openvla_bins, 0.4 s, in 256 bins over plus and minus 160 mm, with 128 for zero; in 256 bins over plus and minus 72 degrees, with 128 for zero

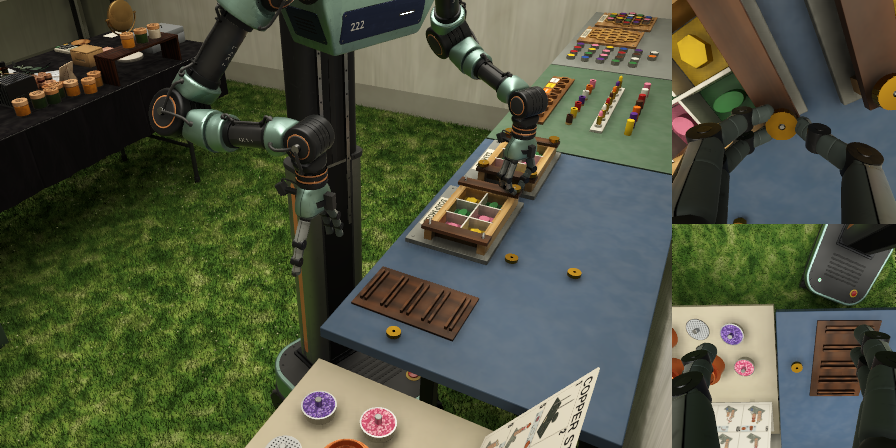R -39 46 1190, 4 83 55, 48 -50 72, 126, tips 0 -75 146, 12 74 147, -12 74 147. L 477 -100 1600, 4 84 55, 88 -29 39, 18, tips 0 18 144, 12 -17 145, -12 -17 146. Base. Camera 881, -4 -84 -55

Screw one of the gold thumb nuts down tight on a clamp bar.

128 128 128 128 128 128 255 128 128 128 128 128 128 128 128 128 128 129 127 131 189 168 6 128 128 128 128 128 128 128 128 128 128 128 128
